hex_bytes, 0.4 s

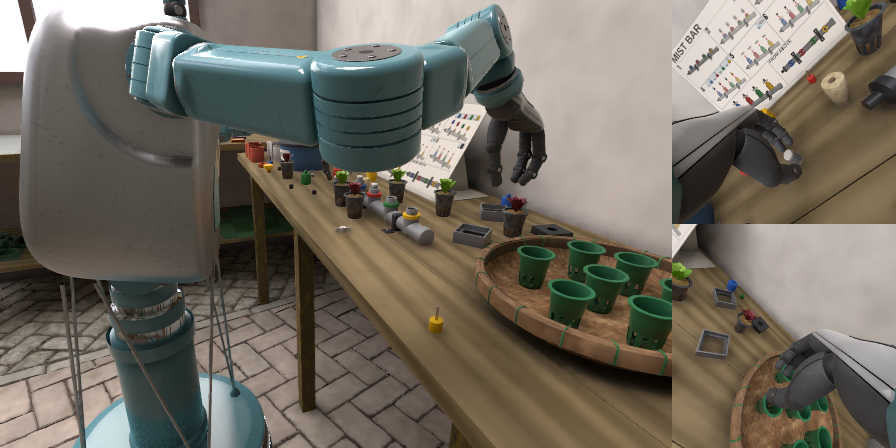R 280 145 628, 0 100 0, 93 0 36, 30, tips 15 24 125, 24 69 125, 6 69 125. L 3 286 1231, 0 100 0, -92 0 -39, 29, tips 15 -25 124, 24 -69 125, 7 -69 125. Base. Camera 1078, 0 34 94, 100 -1 0

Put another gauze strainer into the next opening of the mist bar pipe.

800800800800800800B0E80080080080080080080080080080180080F800800800E6B7FF79B80080086B80280086F802800800800
